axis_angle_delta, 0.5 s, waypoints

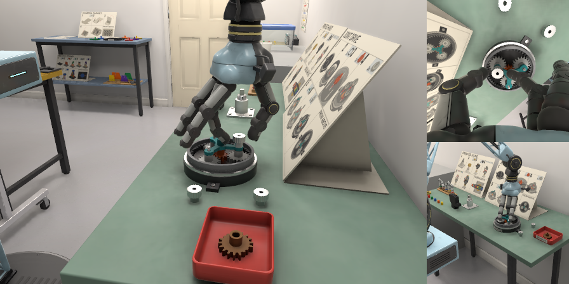R 686 41 85, -1 0 -100, -92 -38 1, 38, tips 0 -32 175, 30 115 165, 0 29 178, -30 114 166. Camera 681 -533 313, -7 91 -40, 100 8 1

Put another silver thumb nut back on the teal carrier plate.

position: -0.8 -1.3 2.8; rotation: 0.01 -0.01 1.00 11.4; gripper: 3.7; thumb: 0.0 0.1 0.0; index: 0.0 0.8 -0.7; middle: 0.0 0.0 0.0; ring: 0.0 1.1 -0.9
